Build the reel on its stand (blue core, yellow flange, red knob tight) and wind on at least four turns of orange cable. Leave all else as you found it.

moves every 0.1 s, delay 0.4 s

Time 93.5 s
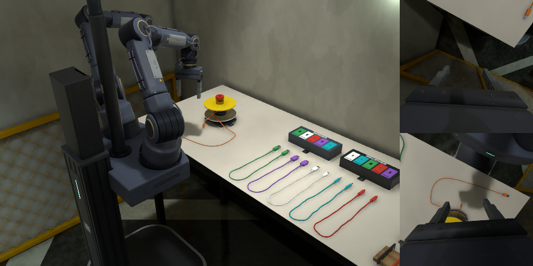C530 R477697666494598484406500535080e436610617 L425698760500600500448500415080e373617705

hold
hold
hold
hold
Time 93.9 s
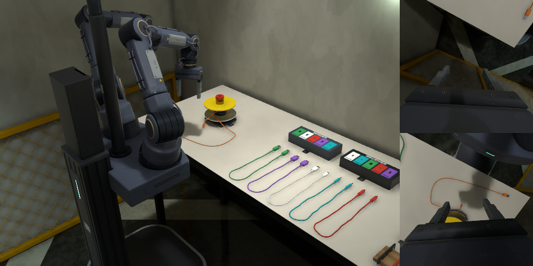C530 R476697666494598484406500535080e436610617 L425698760500600500448500415080e373617705

done
